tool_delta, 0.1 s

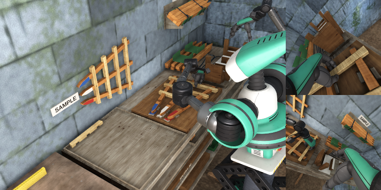R 518 614 1485, 0 100 0, -71 0 71, 96, tips 15 -12 123, 21 106 124, 4 106 125, -13 107 122, -28 104 102. L 287 910 1493, -7 100 4, -59 0 -81, 16, tips 15 -29 124, 24 -61 125, 5 -61 124, -10 -43 56, -22 -42 51. Base. Camera 959, -3 54 84, 100 6 0

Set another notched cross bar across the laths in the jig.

R500500500 L501501500500500500485t502473490i498512496m500514493r500500500l500500500 B500500500
